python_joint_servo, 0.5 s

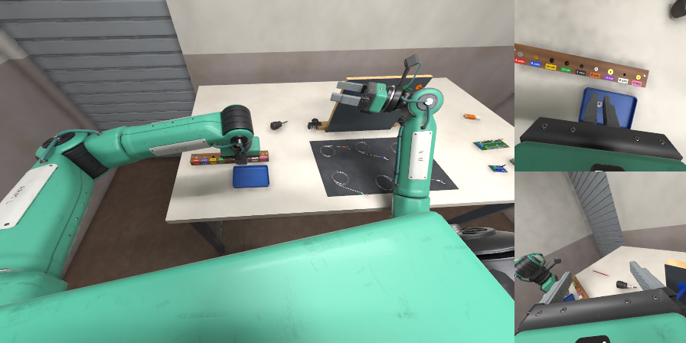R joints 15 35 23 113 -81 71 -27, 567 -361 243, 62 78 -7, 76 -62 -19, 110. L joints 77 15 -84 111 -116 96 86, 499 -41 65, 26 -3 -96, -13 -99 0, 11. Torso joints 551. Camera 125 -17 531, 56 -12 -82, -20 -98 0
right.servo_j([0.258, 0.614, 0.394, 1.974, -1.408, 1.240, -0.475])
right.gripper.move(0.110)
left.servo_j([1.350, 0.263, -1.468, 1.941, -2.029, 1.675, 1.497])
left.gripper.move(0.011)
torso.move(0.551)

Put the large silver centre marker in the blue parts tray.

right.servo_j([0.256, 0.613, 0.394, 1.974, -1.408, 1.240, -0.477])
left.servo_j([1.323, 0.206, -1.517, 1.946, -2.068, 1.665, 1.569])
left.gripper.move(0.000)
torso.move(0.552)
